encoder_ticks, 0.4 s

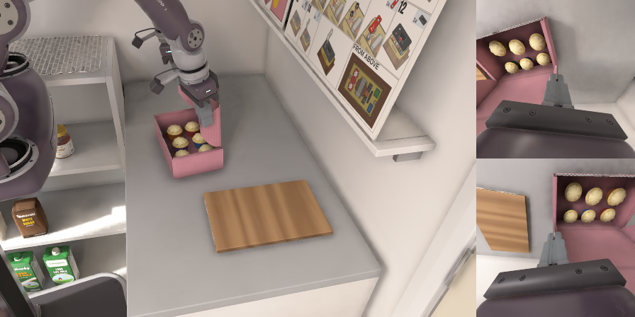R joints -16 25 21 99 -5 25 10, 482 -79 165, 20 2 -98, -17 99 -2, 2. L joints -5 21 27 95 6 26 -26, 489 140 164, 18 -6 -98, 43 90 2, 2. Torso joints 809. Base. Camera 223 -825 683, 33 71 -63, 92 -40 4
1870,2327,2282,3173,1993,2329,2163,2,1989,2287,2356,3132,2119,2341,1754,2,809,0,0,2048

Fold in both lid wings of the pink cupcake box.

1841,2340,2279,3147,1944,2365,2388,0,1952,2291,2348,3135,2050,2343,2041,0,809,0,0,2048
